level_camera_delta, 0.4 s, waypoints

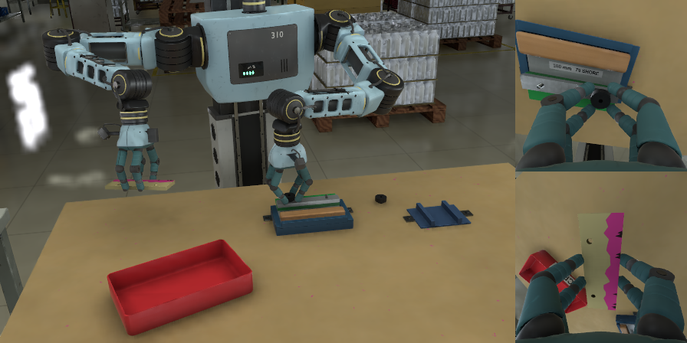R -294 502 1067, -1 97 -25, 23 24 94, 43, tips 18 -30 131, 19 30 131, -19 30 131, -19 -30 131. L 48 569 1105, 1 100 0, -96 1 -28, 17, tips 19 16 131, 19 -17 131, -19 -16 131, -19 16 131. Base. Camera 1412, -2 42 91, 100 5 0

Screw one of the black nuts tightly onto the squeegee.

R500500500500500500486t500513498i500476492m500476493r500523494 L500500500500501500489t500495500i500506500m500505500r500495500
